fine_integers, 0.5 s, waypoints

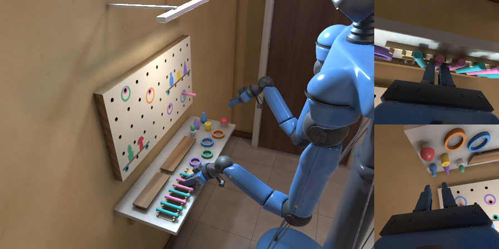R 513 -400 179, 76 0 -65, 0 100 0, 27. L 561 103 27, 74 0 -67, 0 100 0, 14. Base. Camera 143 951 949, 36 -76 -54, -91 -41 -5
51319,-40047,17853,43,22741,-36,2741,56149,10307,2675,29,23083,-21,1441,0,0,0

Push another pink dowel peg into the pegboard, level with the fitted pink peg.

51320,-40051,17853,44,22741,-36,2741,59885,1319,13730,30,23081,-20,0,11,-2,2
